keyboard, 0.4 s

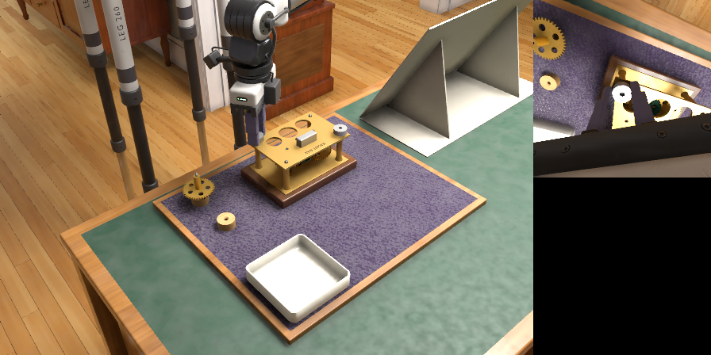R -43 585 857, 0 100 0, 32 0 95, 23. Base. Camera 697, -3 63 78, 100 4 0

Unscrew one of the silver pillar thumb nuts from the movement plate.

> d1 q49 x23
